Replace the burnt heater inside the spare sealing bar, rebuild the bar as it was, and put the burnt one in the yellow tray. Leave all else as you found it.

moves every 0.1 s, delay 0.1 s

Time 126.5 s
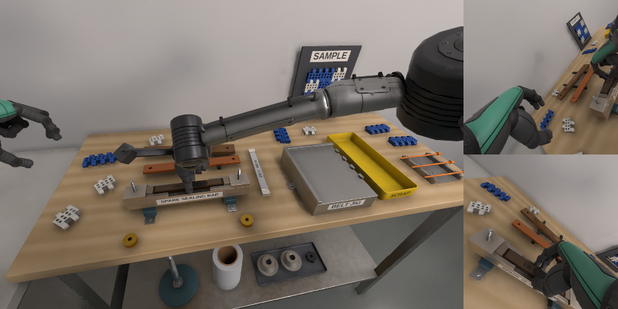C539 R478595341500600500481500598020t515527625i524562626m506562626r490540566l478540559e564520307 L411564330511594532470534411050t515486624i524421625m506420626r490460566l479461559e374532212 E488531

Rt503527490i498486495m499490495
R500500500t503526491i498486495r500500497
Rr500500497l500500498
R500499500l500500498
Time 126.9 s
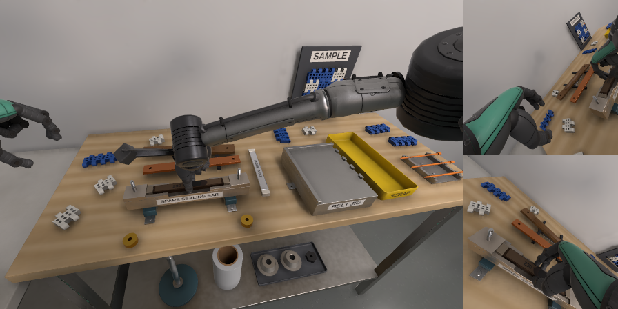C539 R478595341500600500481500598017t515530625i525561626m506562625r490540563l479540556e564520307 L411564330511594532470534411050t515486624i524421625m506420626r490460566l479461559e374532212 E488531

R500495500r500500497l500501498
R500490500
R500485500r500500497l500501498
R500481500e502489497
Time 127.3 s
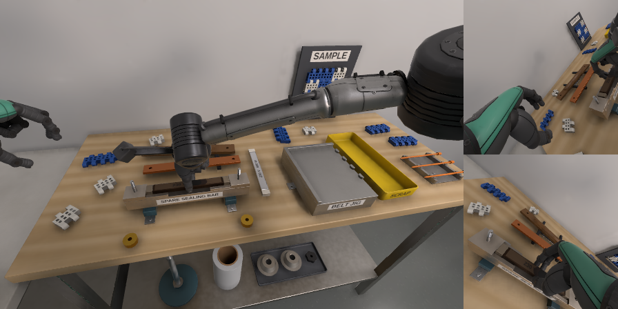C539 R478594341500600500481500598017t515530625i525561626m506562625r490540560l479540554e564520307 L411564330511594532470534411050t515486624i524421625m506420626r490460566l479461559e374532212 E488531

R500478500e502488497
R500477500t503525491m500490496r500501498l500501498e503488496
R501479500
R500482500
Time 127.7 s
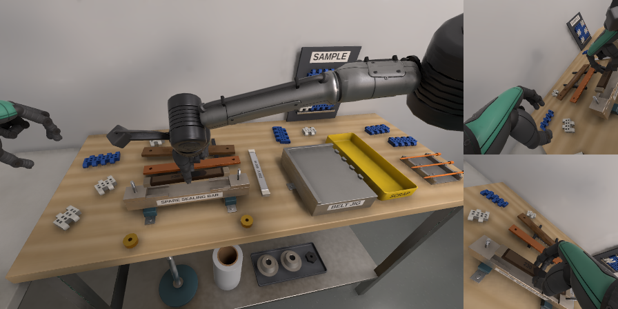C539 R478586341500600500481500598017t515530625i525561626m506562625r490540558l478541552e565515306 L411564330511594532470534411050t515486624i524421625m506420626r490460566l479461559e374532213 E488531

R500489500i497486495r499502499
hold
hold
hold
